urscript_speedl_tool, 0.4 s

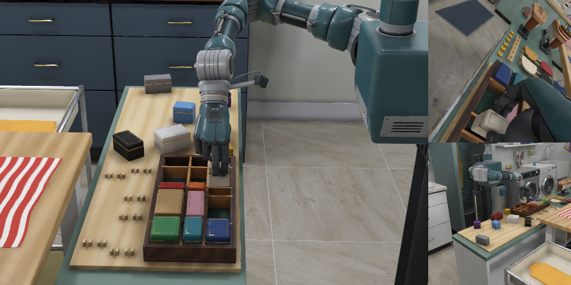R 17 733 1250, -1 100 0, -2 0 -100, 22, tips 15 25 124, 24 62 126, 7 63 125, -10 43 56, -22 42 51. Base. Camera 1647, 0 47 88, 100 -1 0

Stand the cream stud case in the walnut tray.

speedl(in_tool([-0.001, 0.005, 0.040, 0.00, 0.02, 0.04]), a=5)
rq_move(236)
set_thumb([0.000, 0.000, 0.000])
set_index([0.000, 0.000, 0.000])
set_middle([0.000, 0.000, 0.000])
set_ring([0.000, 0.000, 0.000])
set_little([0.000, 0.000, 0.000])
set_base([0.000, 0.000, 0.000])
